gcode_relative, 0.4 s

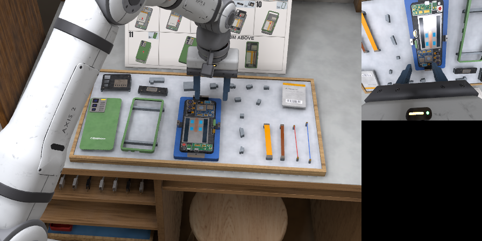R 610 -232 68, 0 0 -100, -10 99 0, 53. Base. Camera -281 -346 912, 68 14 -72, 19 -98 -1

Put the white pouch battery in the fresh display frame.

G91 G1 X32.3 Y-83.1 Z1.6 A0.2 B0.2 C-1.5 S66.3
